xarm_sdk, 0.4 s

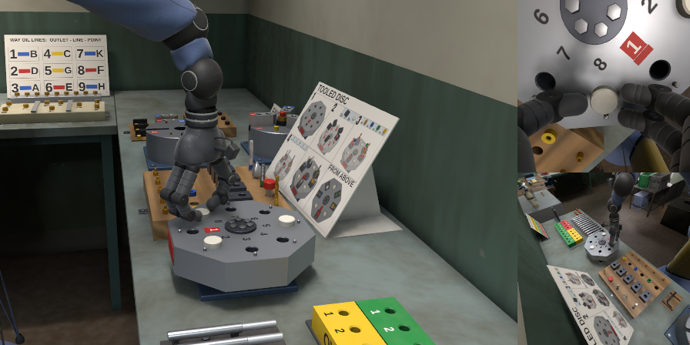R 398 -722 903, 0 1 -100, -98 -21 0, 32, tips 0 -28 158, 15 26 161, -15 27 161. Camera -166 -1609 1356, 59 74 -33, 79 -61 3
arm.set_servo_cartesian([398.4, -722.3, 902.9, -180.0, 0.4, -78.1])
arm.set_gripper_position(180)
arm.move_thumb(0.0, -28.2, 158.1)
arm.move_index(15.2, 26.5, 160.5)
arm.move_middle(-15.2, 26.6, 160.9)

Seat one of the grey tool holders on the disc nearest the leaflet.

arm.set_servo_cartesian([398.6, -722.4, 913.6, -180.0, 0.4, -78.1])
arm.set_gripper_position(185)
arm.move_thumb(0.0, -27.9, 158.2)
arm.move_index(15.2, 27.8, 160.9)
arm.move_middle(-15.2, 27.1, 159.8)
